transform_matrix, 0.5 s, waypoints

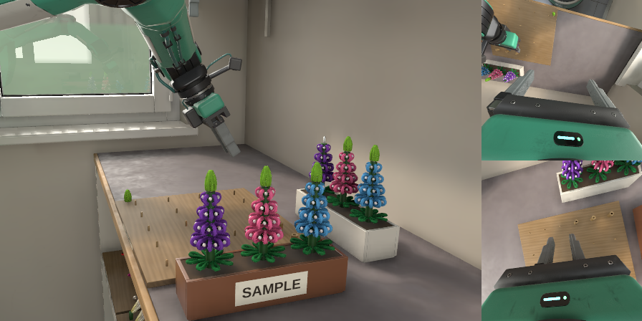R 650 -166 158, 51 -4 -86, -7 -100 1, 31. L 626 62 431, 0 0 -100, 0 100 0, 110. Base. Camera 315 -996 358, 38 89 -25, 92 -39 2
right matrix: 0.858 -0.066 0.510 0.650 -0.053 -0.998 -0.040 -0.166 0.512 0.007 -0.859 0.158; gripper: 0.031
left matrix: -1.000 0.000 -0.002 0.626 0.000 1.000 0.002 0.062 0.002 0.002 -1.000 0.431; gripper: 0.110
base: 0.000 0.000 0.000

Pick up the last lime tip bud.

right matrix: 0.856 -0.102 0.507 0.509 -0.086 -0.995 -0.057 -0.038 0.510 0.005 -0.860 0.092
